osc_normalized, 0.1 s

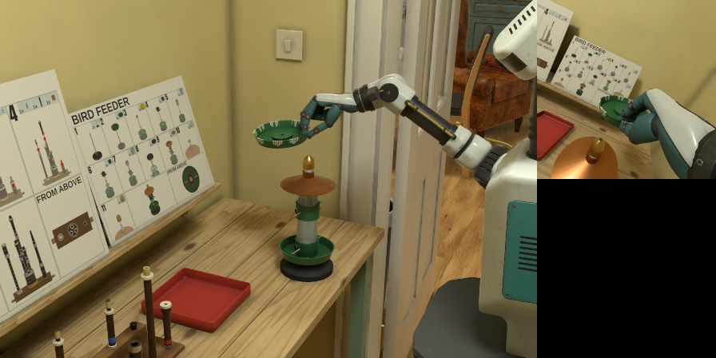R 586 -456 1116, 46 31 -83, 87 3 49, 0, tips 14 42 123, 24 52 126, 6 53 125, -10 43 56, -22 41 51. Base. Camera -52 1034 1623, 42 -83 -36, -89 -45 0

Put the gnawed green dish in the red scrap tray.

[0.038, 0.133, -0.042, 0.005, -0.007, 0.023, 1.00, 0.000, 0.000, 0.000, 0.000, 0.000, 0.000, 0.000, 0.000, 0.000, 0.000, 0.000, 0.000, 0.000, 0.000, 0.000, 0.000, 0.000, 0.000]
